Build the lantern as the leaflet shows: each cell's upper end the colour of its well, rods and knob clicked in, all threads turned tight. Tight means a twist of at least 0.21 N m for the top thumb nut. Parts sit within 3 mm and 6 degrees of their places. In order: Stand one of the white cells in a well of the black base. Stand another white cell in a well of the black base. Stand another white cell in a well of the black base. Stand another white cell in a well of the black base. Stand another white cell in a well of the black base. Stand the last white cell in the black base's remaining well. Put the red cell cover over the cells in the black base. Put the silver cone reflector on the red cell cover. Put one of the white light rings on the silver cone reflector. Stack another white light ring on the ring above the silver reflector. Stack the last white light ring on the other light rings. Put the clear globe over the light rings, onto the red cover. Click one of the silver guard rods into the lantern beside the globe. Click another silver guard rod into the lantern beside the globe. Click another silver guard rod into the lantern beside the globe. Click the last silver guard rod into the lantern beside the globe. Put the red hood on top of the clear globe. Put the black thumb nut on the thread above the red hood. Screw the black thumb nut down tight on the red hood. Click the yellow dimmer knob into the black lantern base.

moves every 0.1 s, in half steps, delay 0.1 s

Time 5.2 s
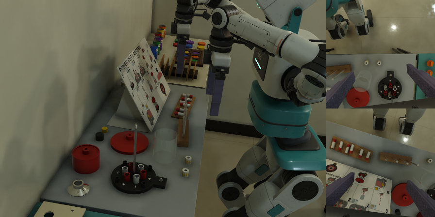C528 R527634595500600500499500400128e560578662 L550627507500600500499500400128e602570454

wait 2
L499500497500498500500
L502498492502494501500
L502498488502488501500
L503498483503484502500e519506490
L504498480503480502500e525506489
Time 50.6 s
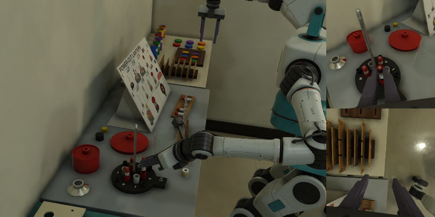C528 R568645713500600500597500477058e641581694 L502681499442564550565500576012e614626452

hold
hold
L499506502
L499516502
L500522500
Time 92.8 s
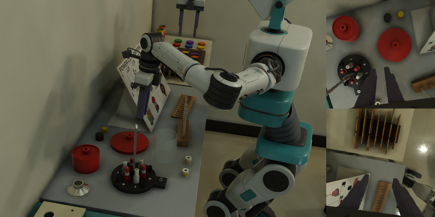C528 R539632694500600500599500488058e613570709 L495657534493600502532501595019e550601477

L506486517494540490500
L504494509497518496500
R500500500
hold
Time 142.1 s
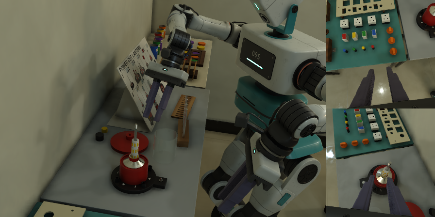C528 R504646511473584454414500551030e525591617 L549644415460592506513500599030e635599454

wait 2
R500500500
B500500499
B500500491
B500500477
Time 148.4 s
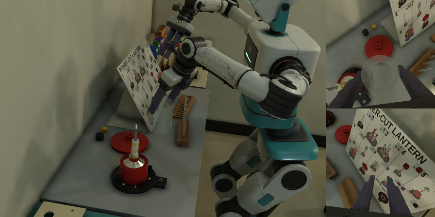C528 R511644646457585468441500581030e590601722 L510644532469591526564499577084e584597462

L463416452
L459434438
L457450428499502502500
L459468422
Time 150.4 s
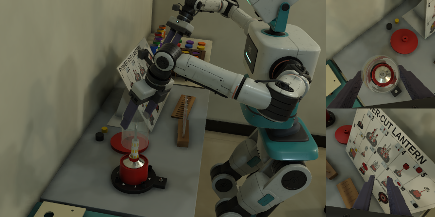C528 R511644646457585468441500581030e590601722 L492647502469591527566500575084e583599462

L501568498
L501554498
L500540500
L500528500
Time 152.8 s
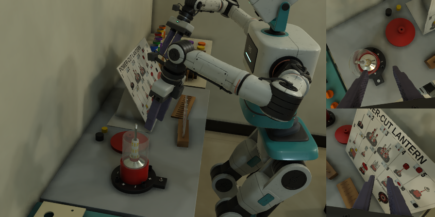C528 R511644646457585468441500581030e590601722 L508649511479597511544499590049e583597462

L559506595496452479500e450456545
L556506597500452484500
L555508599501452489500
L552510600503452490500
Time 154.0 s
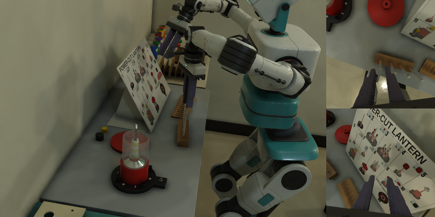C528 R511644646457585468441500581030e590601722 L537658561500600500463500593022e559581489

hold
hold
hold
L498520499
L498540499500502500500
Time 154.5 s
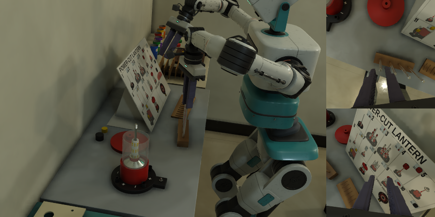C528 R511644646457585468441500581030e590601722 L537659561500600500463500593022e558581489

L500542500
L501532498
L500516500
hold
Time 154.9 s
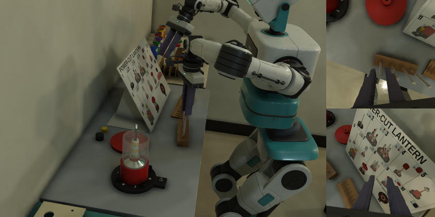C528 R511644646457585468441500581030e590601722 L536667561500600500464500593022e556585489

L500500500
L500500500500500500478
hold
hold
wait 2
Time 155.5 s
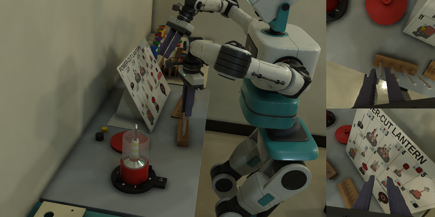C528 R511644646457585468441500581030e590601722 L536667561500600500464500593010e556585490

hold
L500496500
L500478500
L498456499
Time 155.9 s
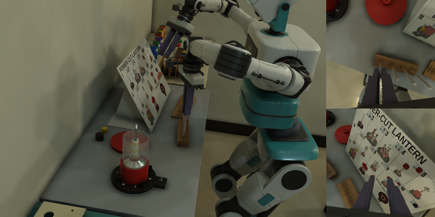C528 R511644646457585468441500581030e590601722 L537666561500600500464500593006e556585490

L497444496
L493444487
L481452469498498499500
L466460449
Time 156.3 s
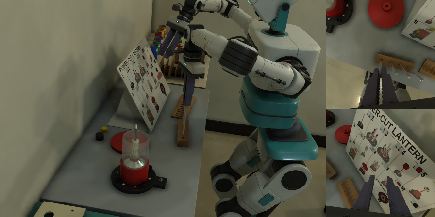C528 R511644646457585468441500581030e590601722 L535655559500600500464500593006e559581488

L456464435500498500500
L449462423500496500500e530502466
L441466421
L433472426499498502500
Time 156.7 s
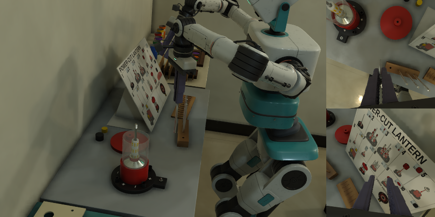C528 R511644646457585468441500581030e590601722 L525646544501600501461499592006e565582481

L425484433
L416494442497498501500
L410506452
L404516463499500502500
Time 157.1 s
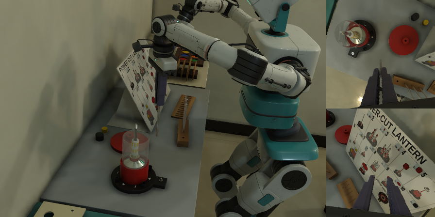C528 R511644646457585468441500581030e590601722 L507643530501600501460500592006e565584480

L403524469499502502500
L405528470
L412532460498504503500
L426534448
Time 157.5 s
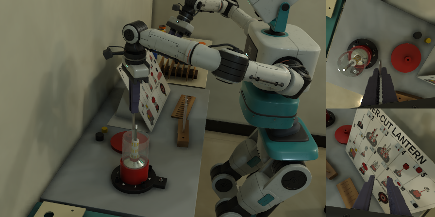C528 R511644646457585469441500581030e590601722 L487648522502600500461500592006e555588490

L448532432501504503500
L468530423499506502500
L490526419
L507522422499504502500e518504467
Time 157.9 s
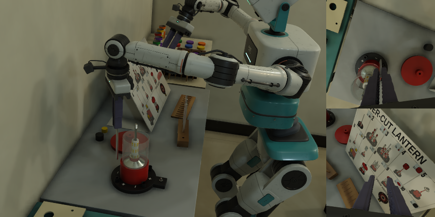C528 R511644646457585468441500581030e590601722 L477655506501600500465500594006e550594494

L515516433e522500464
L515510449500504500500
L508506473
hold
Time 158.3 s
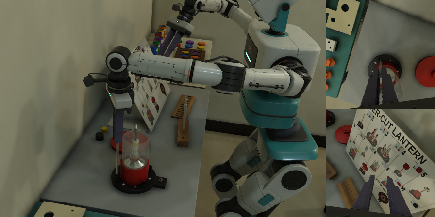C528 R511644646457585468441500581030e590601722 L480658493500600501467500594006e554595487

hold
hold
L500506500
L498514499
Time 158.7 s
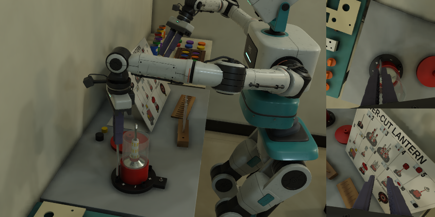C528 R511644646457585468441500581030e590601722 L480658493500600500467500595006e554595487

L498516499
L500516500
L500518500
L500520500
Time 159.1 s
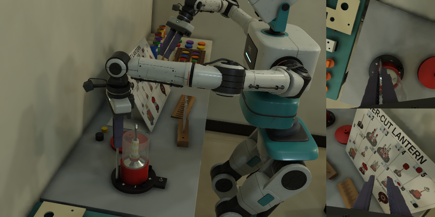C528 R511644646457585468441500581030e590601722 L480662493500600500467500595006e554597486

L500520500
L500518500
L500518500
L500520500
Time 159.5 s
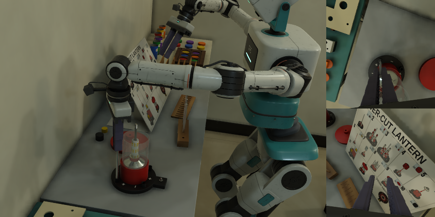C528 R512643646457585468441500581030e590601722 L480664493500600500467500594006e554598486

hold
hold
L498512499
L498506499
L500502500
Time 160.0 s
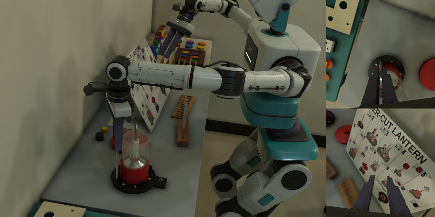C528 R512644646457585468441500581030e590601722 L480665493500600500467500594006e554598486

L500498500
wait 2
L500496500500500500510
L500496500500500500507
hold
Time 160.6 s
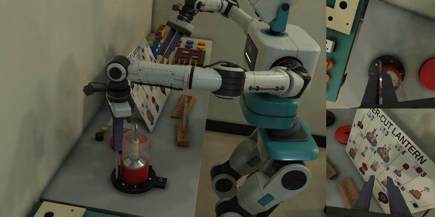C528 R511644646457585468441500581030e590601722 L480665493500600500467500595006e554598486

hold
L499488502
L500466500
L503448504500500500509
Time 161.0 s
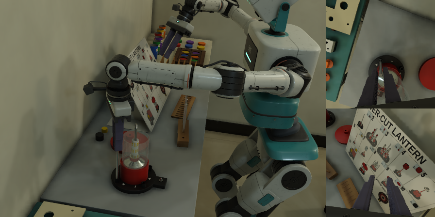C528 R511644646457585468441500581030e590601722 L480663493500600500467500594013e554597486

L503444511500502500500
L509454530500508500500
L517470555500516500500
L525482578499522502500
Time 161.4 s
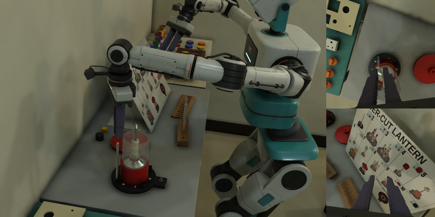C528 R511644646457585468441500581030e590601722 L481652496500600500470500595016e555593487

L529484596499528502500
L533484605500530500500
L537486607500530500500
L540488605502532501500e499480513
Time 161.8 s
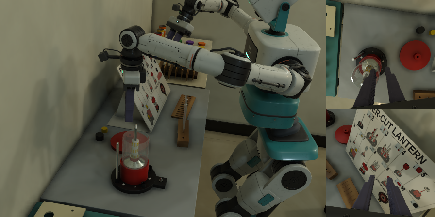C528 R511644646457585468441500581030e590601722 L487648516499600499489500599022e557589487

L548492602502532501500
L559496597501532498500
L564500590501534498500
L572506585503534499500
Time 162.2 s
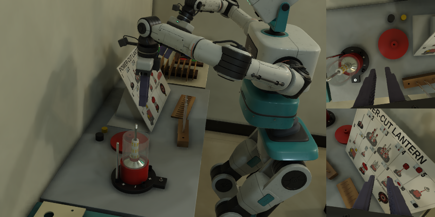C528 R511644646457585468441500581030e590601722 L498646538498600500514501599022e556585490

L579512580501534498500
L586514573501534498500
L588518567501534498500
L589520563501532498500e493492517
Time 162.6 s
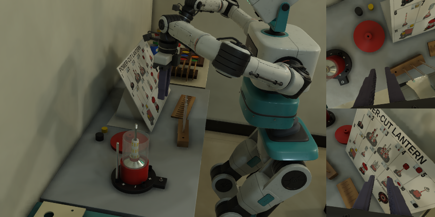C528 R511644646457585468441500581030e590601722 L515648556498600500540501592022e556584492

L585520561500530496500e492488523
L569524549500524496500
L546534532501516498500
L525534516501510498500
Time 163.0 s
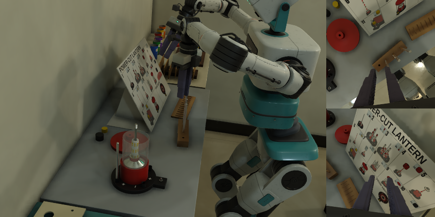C528 R511644646457585468441500581030e590602722 L533653569499600500559501581022e554582496

L510522506
L501510503
hold
L500502500
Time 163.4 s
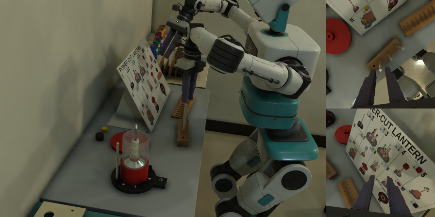C528 R511644646457585468441500581030e590602722 L537658571500600500563500578022e552584498

hold
hold
hold
L499520497
L499540497
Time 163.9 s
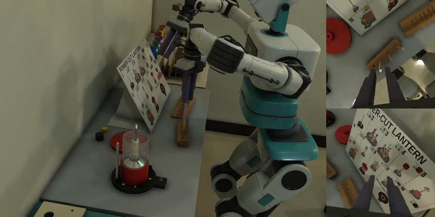C528 R511644646457585468441500581030e590602722 L537659571500600500562500578022e552584498

L501540498
L500530500
L500518500
hold
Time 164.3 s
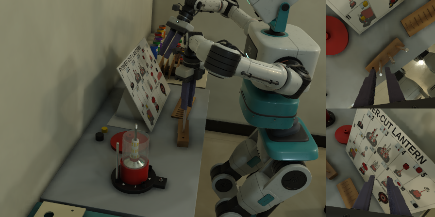C528 R511644646457585468441500581030e590602722 L537666571500600500562500578022e551588497

hold
L500498500500500500478
hold
hold
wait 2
